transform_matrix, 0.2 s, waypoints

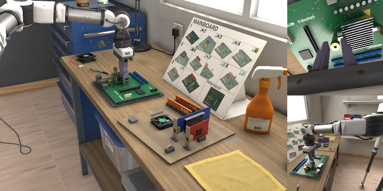R 752 250 871, 0 0 -100, 7 100 0, 24. Base. Camera 284 -861 1363, 40 80 -44, 89 -45 -1
matrix: -0.997 0.074 0.001 0.752 0.074 0.997 0.002 0.250 -0.001 0.003 -1.000 0.871; gripper: 0.024
base: 0.000 0.000 0.000

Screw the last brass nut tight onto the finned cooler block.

matrix: -0.622 -0.783 -0.002 0.752 -0.783 0.622 -0.002 0.250 0.002 0.000 -1.000 0.870
